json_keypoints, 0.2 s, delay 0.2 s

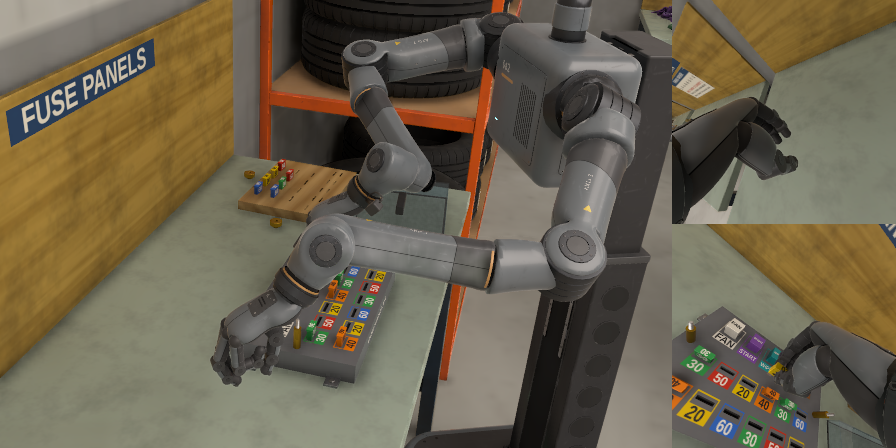R 496 84 143, -2 0 -100, 90 -44 -2, 3, tips 17 37 122, 24 56 124, 6 56 124, -13 42 57. L 668 437 168, -1 1 -100, -98 -17 1, 30, tips 17 -24 124, 26 -70 125, 6 -70 124, -13 -40 67. Base. Camera 740 1327 872, -18 -87 -46, -98 18 5
{"right": {"points": [498.0, 84.5, 262.5, 485.3, 89.4, 142.7, 505.8, 79.3, 142.3], "thumb": [16.9, 36.7, 122.4], "index": [24.3, 56.4, 124.2], "middle": [5.6, 55.6, 124.3], "ring": [-13.5, 42.2, 57.2]}, "left": {"points": [668.9, 435.3, 288.1, 642.8, 432.7, 168.3, 692.2, 441.4, 167.9], "thumb": [16.9, -23.5, 123.6], "index": [25.7, -70.4, 124.7], "middle": [5.6, -70.1, 124.2], "ring": [-13.1, -40.3, 66.6]}, "base": [0.0, 0.0, 0.000]}

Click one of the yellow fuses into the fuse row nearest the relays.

{"right": {"points": [499.2, 100.3, 208.2, 488.3, 105.4, 88.4, 506.3, 96.7, 88.1], "thumb": [22.9, 73.5, 102.4], "index": [22.3, 35.4, 114.2], "middle": [5.6, 34.9, 112.2], "ring": [-13.3, 41.5, 57.7]}, "left": {"points": [668.9, 435.0, 288.0, 642.6, 432.3, 168.2, 692.4, 441.1, 167.7], "thumb": [17.0, -23.2, 123.6], "index": [25.4, -70.6, 124.8], "middle": [5.6, -70.3, 124.3], "ring": [-13.1, -40.3, 66.7]}}
